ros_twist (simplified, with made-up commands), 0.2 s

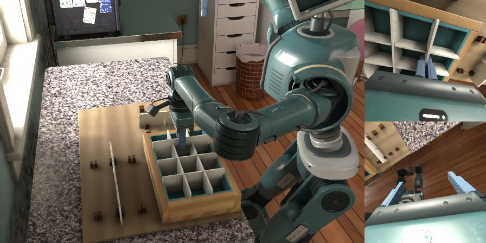R 360 -280 325, 0 0 -100, 6 -100 0, 110. L 391 196 77, -1 0 -100, 32 -95 0, 3. Base. Camera 286 1167 773, 9 -84 -54, -99 -11 0

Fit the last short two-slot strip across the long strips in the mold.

right_twist: {linear: {x: 0.000, y: 0.000, z: 0.000}, angular: {x: 0.00, y: 0.00, z: 0.00}}
right_gripper: {position: 0.110}
left_twist: {linear: {x: 0.000, y: 0.000, z: -0.023}, angular: {x: 0.00, y: 0.00, z: 0.00}}
left_gripper: {position: 0.000}
cmd_vel: {linear: {x: 0.000, y: 0.000}, angular: {z: 0.00}}
